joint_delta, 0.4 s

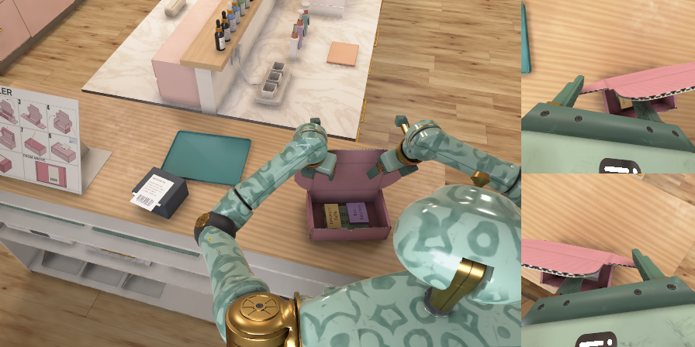R joints 82 31 -71 98 92 -100 71, 580 -104 168, 38 16 -91, 39 -92 0, 83. L joints 69 23 -53 97 88 -116 70, 580 89 167, 38 -17 -91, -41 -91 0, 83. Torso joints 299. Base. Camera -132 233 1007, 64 0 -76, -1 -100 -2

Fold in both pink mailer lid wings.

R529486457507512438710475 L517490465508511425722475 B500500500
